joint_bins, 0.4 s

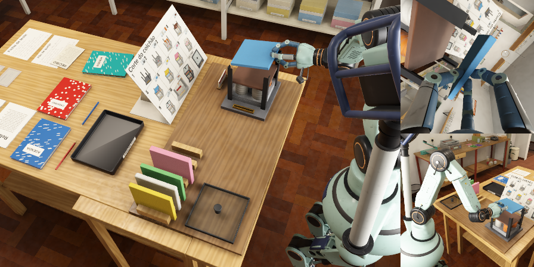R joints 47 13 134 -67 -69 29, 454 -195 261, 95 21 -23, 23 4 97, 13, tips 0 -16 146, 12 8 145, -11 8 145. Torso joints 276. Base. Camera -40 807 1257, 40 -44 -80, -79 -61 -6

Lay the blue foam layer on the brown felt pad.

126 147 130 137 120 107 1 128 128 128 128 128 128 129 129 128 128 128 128 128
